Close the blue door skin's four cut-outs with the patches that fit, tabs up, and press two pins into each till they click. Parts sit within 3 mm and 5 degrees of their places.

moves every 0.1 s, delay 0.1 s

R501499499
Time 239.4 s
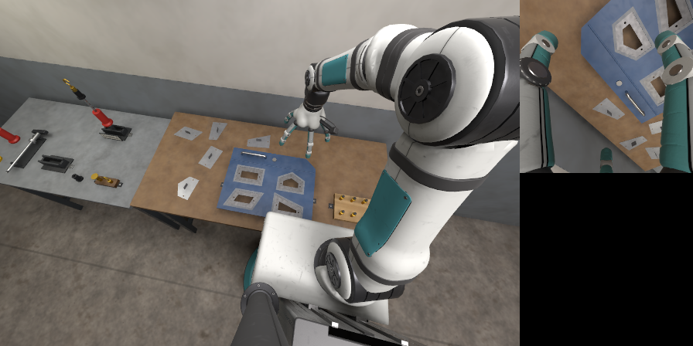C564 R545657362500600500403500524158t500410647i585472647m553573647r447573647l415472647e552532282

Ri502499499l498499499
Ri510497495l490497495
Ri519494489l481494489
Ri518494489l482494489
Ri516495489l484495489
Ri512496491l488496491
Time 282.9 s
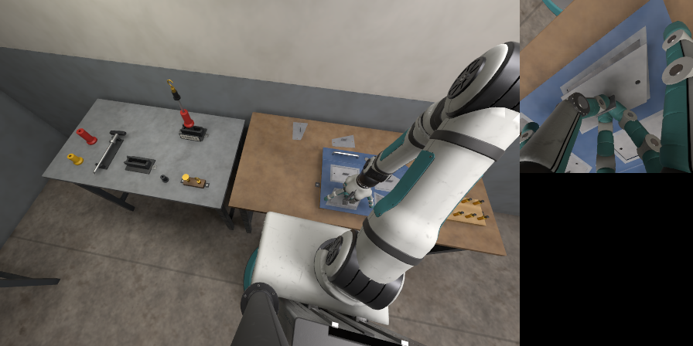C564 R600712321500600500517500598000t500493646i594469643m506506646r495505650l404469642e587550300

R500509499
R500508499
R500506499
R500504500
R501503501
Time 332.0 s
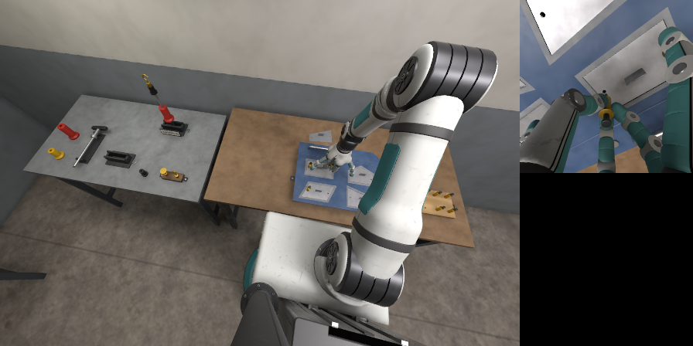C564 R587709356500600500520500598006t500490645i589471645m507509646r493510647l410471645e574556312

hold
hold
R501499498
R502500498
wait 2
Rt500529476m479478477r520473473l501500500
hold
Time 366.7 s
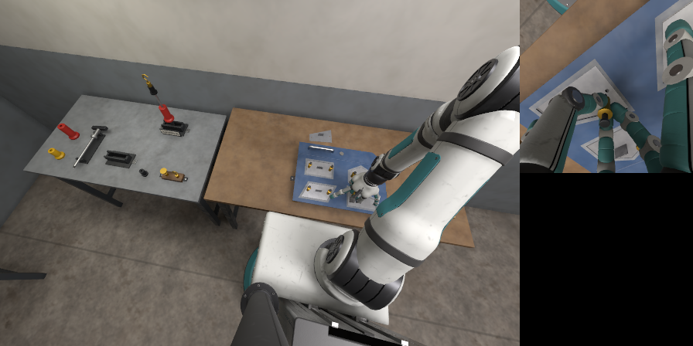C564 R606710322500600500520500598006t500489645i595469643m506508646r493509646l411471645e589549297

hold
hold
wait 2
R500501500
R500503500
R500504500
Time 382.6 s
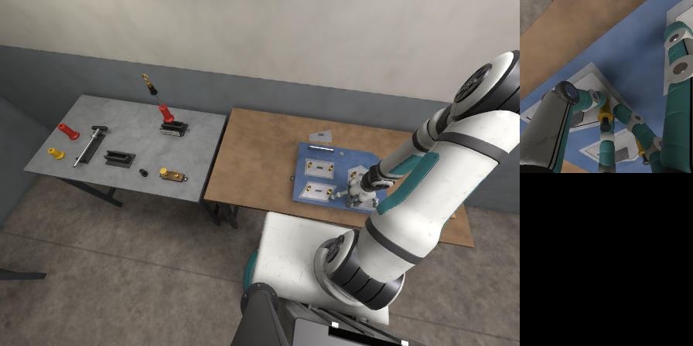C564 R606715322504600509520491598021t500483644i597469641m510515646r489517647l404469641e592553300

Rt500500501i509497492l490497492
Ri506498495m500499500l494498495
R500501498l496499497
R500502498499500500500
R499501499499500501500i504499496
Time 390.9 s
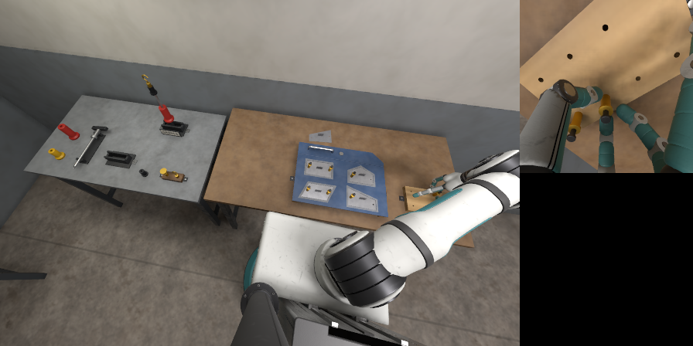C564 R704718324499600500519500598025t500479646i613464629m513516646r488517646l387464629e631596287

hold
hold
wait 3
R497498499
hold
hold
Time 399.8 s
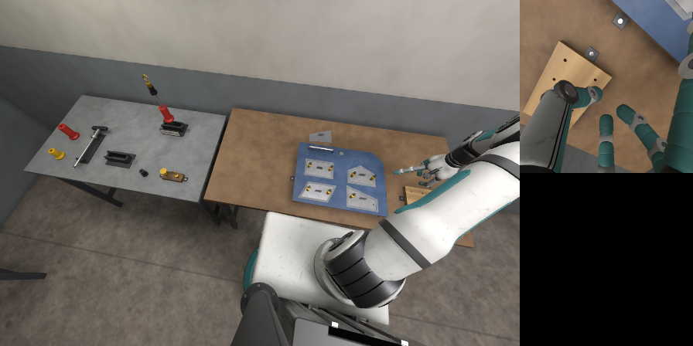C564 R678696332499600500546500589026t500479647i612463629m512517647r487517647l387464629e614565290

R554500486500487499500
R554502486500488500500
R553505486500488500500
R548514487500490499500
R541524489500493499500
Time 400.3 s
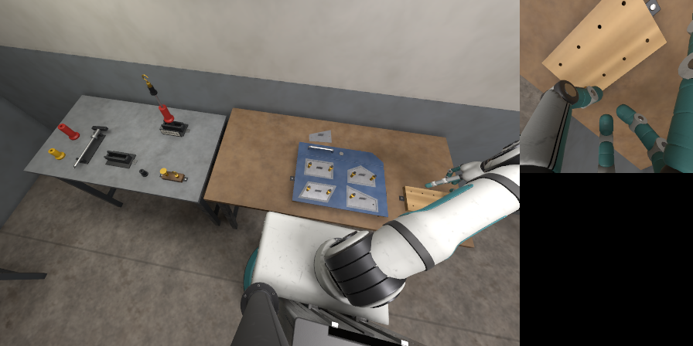C564 R707698325499600500524501597026t500479647i612463629m512517647r487517647l387464630e627583285

R526534493500496499500
R511539497
R502533499
R500523499
R499512499
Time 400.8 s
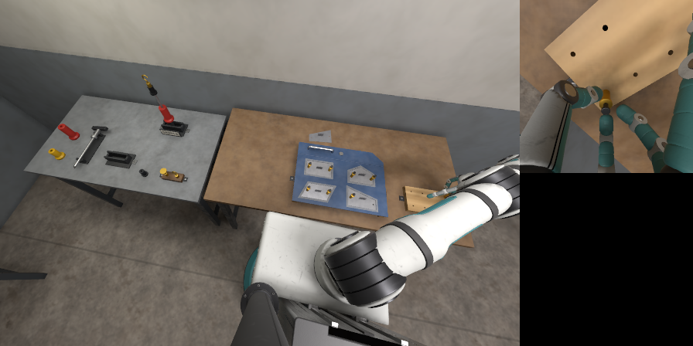C564 R717716322499600499519501598026t500479647i612463629m512517647r487517647l387464630e634607284

R499506499
R499501500
hold
hold
hold
hold
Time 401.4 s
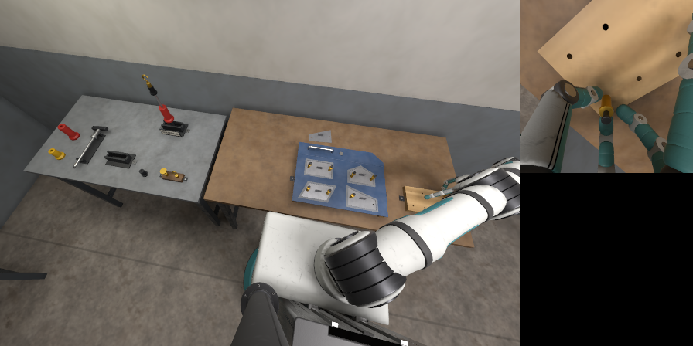C564 R717719322499600500520501598026t500479647i612463629m512517647r487517647l387464630e634611284

hold
R498498500
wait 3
R499499499t500504500m498497500r502497500
R499500498t500506500m497496500r503495500
Rt500506500m497496500r503495500
Rt500506500m497495500r504495500
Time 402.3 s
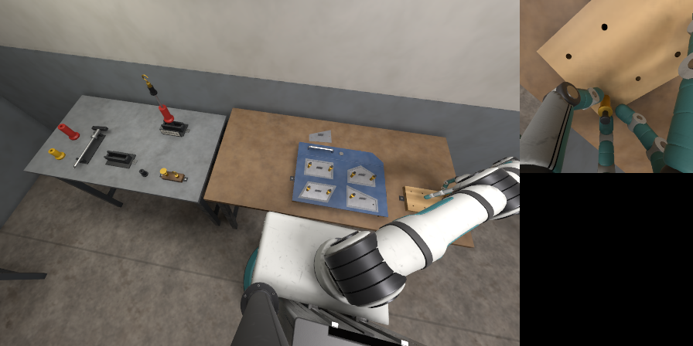C564 R717719322499600500520501598021t500482647i612463629m511515647r489515647l387464630e634611284

Rt500506500m497495500r504495500
Rt500506500m497495500r504495500
Rt500501499m496495499r501499499
Rt500514491i498501502m492490493r508489492l501500501
Rt500527480i494502505m486481483r515479482l504501503
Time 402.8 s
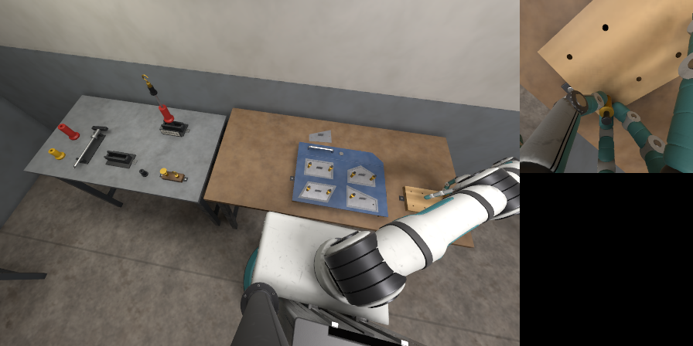C564 R717719322499600500520501598010t500488648i612463629m508511648r492511648l387464630e634610284

Rt500531475m484478479r518476479l507502506
Rt500525481i494502505m487482484r515480483
Rt500524482i494502505m487483485l506502505
R499497500t500524483i494502505l506502505
R499489500i494502504l506502505
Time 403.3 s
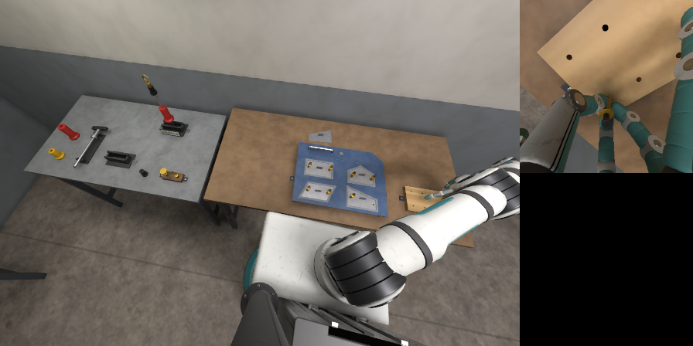C564 R717719322499600500520501598007t500490646i605466636m507509646r493510647l394466636e634611284

R497479499i494502504l506502504
R487471498501500499500i494502504l502501502
R474470496i493502504l501500501
R460476495m486483485l502501501
R451485493t500527479m484480482r516477480l501500500
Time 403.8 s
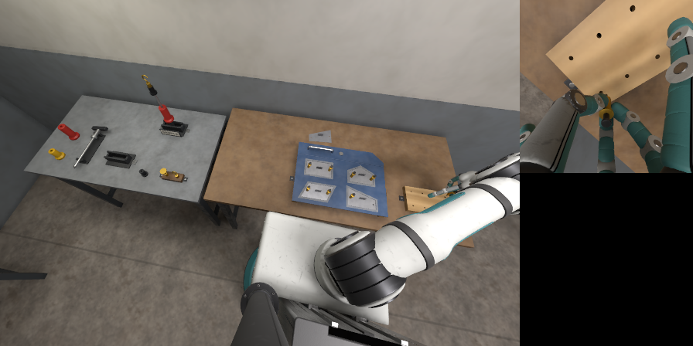C564 R712709321501600501520499598007t500490646i596469642m507509646r493510647l400468640e631594284

R445493493i497501501l499500499
R444497493t500529476i497501501m483478479r518475477l496499497
R443499492t500532473i497501501m481476476r520473474
R443499492
R443499493
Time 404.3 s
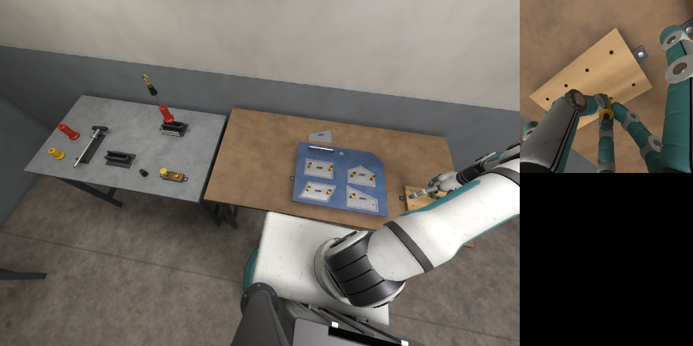C564 R684705319501600501520499598006t500491646i590471645m507509646r493510647l405469643e621569284

R444499493
R444499493
R444499493
R444499492
R445500492
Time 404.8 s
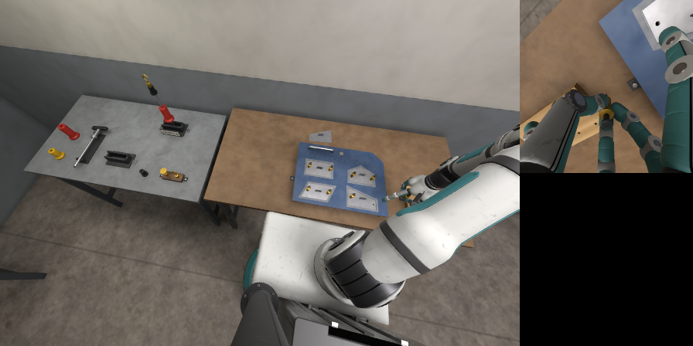C564 R655705316501600500520499598006t500491646i589471645m507509646r493510647l405469643e609556285

R449501493
R455502494
R470506496
R487511498
R497511499
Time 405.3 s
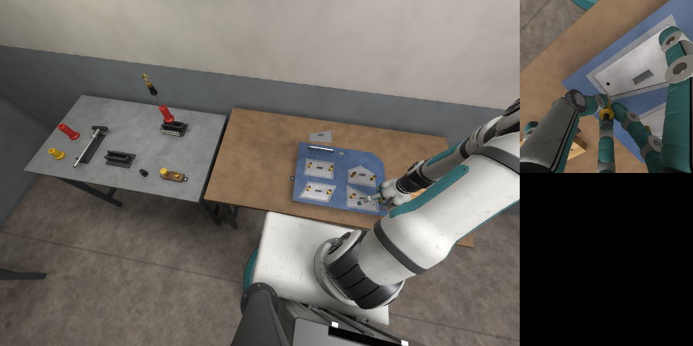C564 R631706313501600500520500598006t500491646i589471645m507509646r493510647l405469643e601550287

R500506499
hold
Rt500531474
R500499499
hold
hold
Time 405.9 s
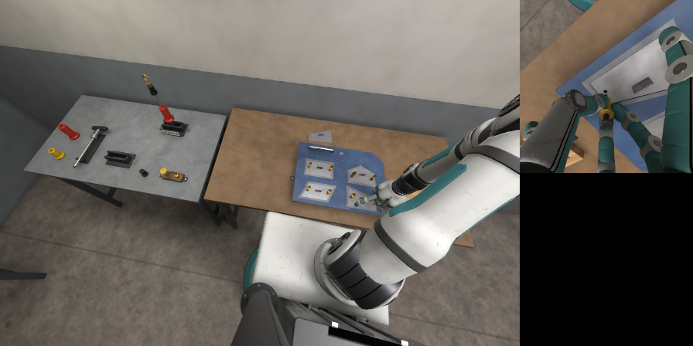C564 R630710313500600500520500598006t500491646i589471645m507509646r493510647l405469643e602552289

hold
R500500499
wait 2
R500499499
hold
Rt499531475m480477476r520473473
R500500499
R500501499
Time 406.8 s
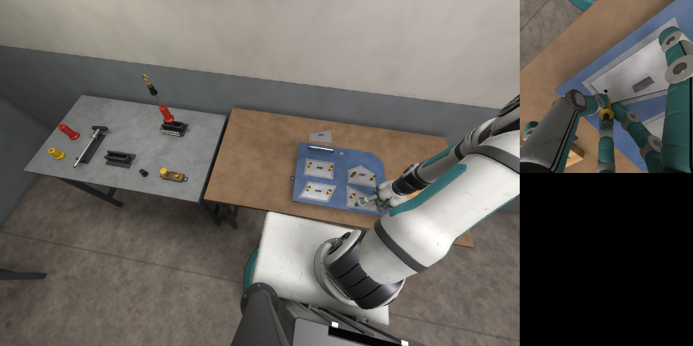C564 R630710313500600500520500598006t500491646i589471645m507509646r493510647l405469643e602552289

R500503499
R500504499
R500505499
R499505498
R499504499
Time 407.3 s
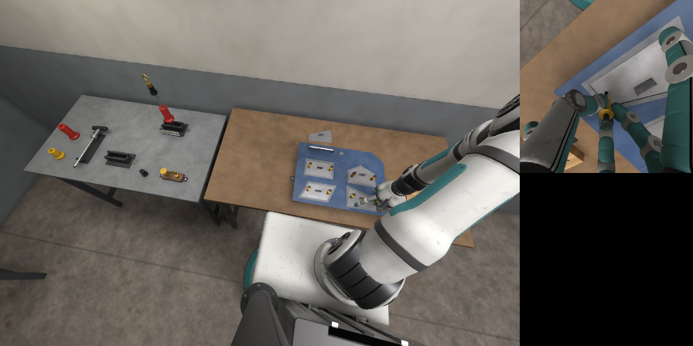C564 R630712313500600500520500598006t500491646i589471645m506509646r492510647l405469643e603554290

R499504499
R499506499
R500507499
R500507499
R499507499
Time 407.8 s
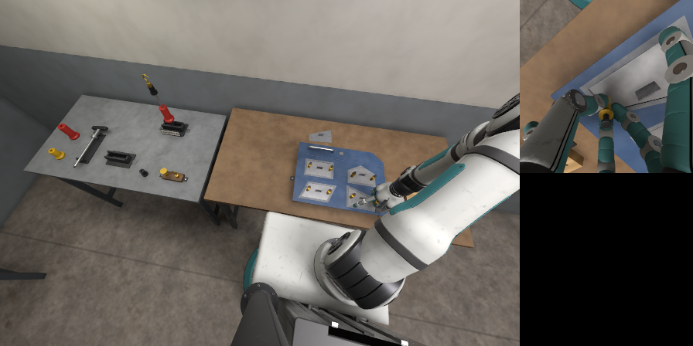C564 R630714313500600500520500598006t500490646i589471645m506509646r492510647l405469643e605556291

R499509499
R499510499
R500509499t500532472m483476477r519474475
hold
hold
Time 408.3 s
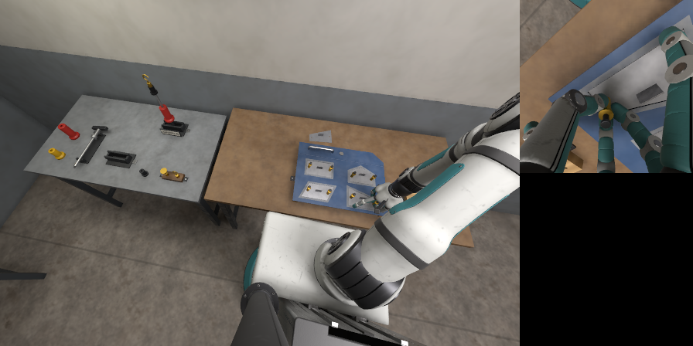C564 R631716313501600501520499598006t500490646i589471645m507509646r492510646l405469643e606557292

R500504499t500519487m489486489r512485489l497499498
R500501499t500502499m499498499r501498499l499500500
R500501499t500499500m500501500r499500500
R500501499
Rt500500499m500500499r500500499
R500499499t500500499m500500499r500500499l501500500
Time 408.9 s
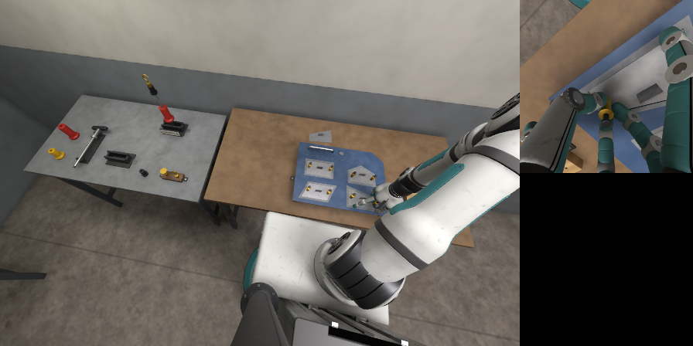C564 R630716313500600500520500598010t500488646i589471645m508510646r491511647l405469643e605557291

R500491499t500495500i504499498m502503500r498503500l497499498
R500481499t500490500i514496492m505508500r496507500l490496493
R499469499t500487500i516495491m507511500r494510499l488496492
R499461499t500488500i515495490m508512500r493510500
R499457499i511496492m505507501r495506501l495498496
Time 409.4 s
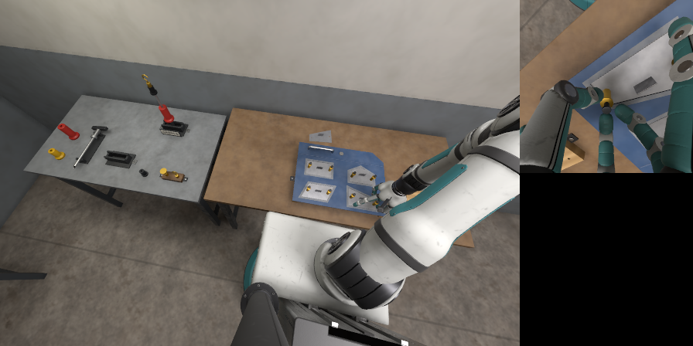C564 R630709313500600500520500598026t500479646i600467639m512517646r488517646l397467638e601551288

R500458499t500497501i507498494m502503501l496499497
R500465499i505498496l496499497
R500475499l496499496
R499487499l496499496
R500496500l496498496
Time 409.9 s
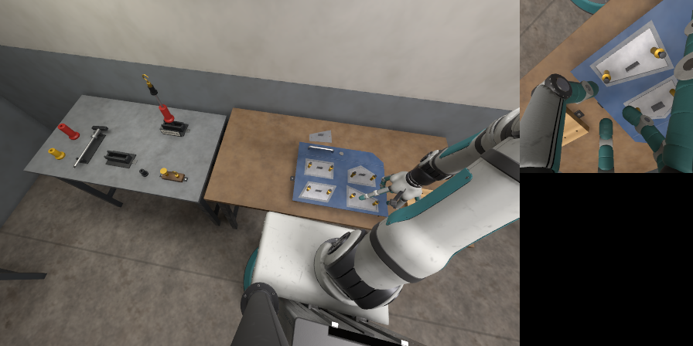C564 R630689313500600500520499598041t500471647i612463630m517523647r483523647l392465633e591539279

Ri502500498
Rl498499498
hold
Ri503499497
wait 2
Ri502499498
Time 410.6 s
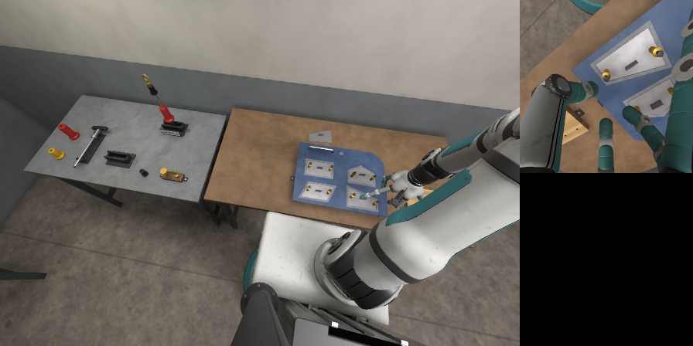C564 R630689313500600500520500598041t500472647i612464630m517523647r483523647l387463629e590539278

hold
hold
hold
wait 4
Ri499500500
hold
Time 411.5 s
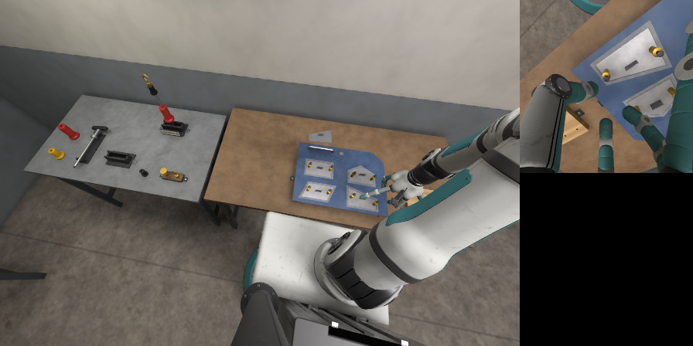C564 R630689313500600500520500598041t500472647i613463629m517523647r483523647l387463629e590539278

Ri500500499
Ri502499498
Ri502499498
hold
Ri504499496
Ri504499496
done
